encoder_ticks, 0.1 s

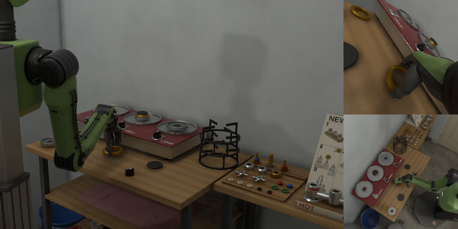R joints 8 -4 105 -76 -13, 521 -131 823, 1 -8 -100, 98 19 0, 79, tips 15 1 125, 24 95 126, 6 95 125, -10 41 58. Torso joints 726. Base. Camera -1132 -932 1559, 91 29 -30, 31 -95 2
2137,2007,3241,1185,1898,79,15,1,125,24,95,126,6,95,125,-10,41,58,726,0,0,2048

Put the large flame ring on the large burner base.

2164,2005,3299,1100,1894,64,16,26,124,23,82,127,6,83,125,-10,42,57,726,0,0,2048
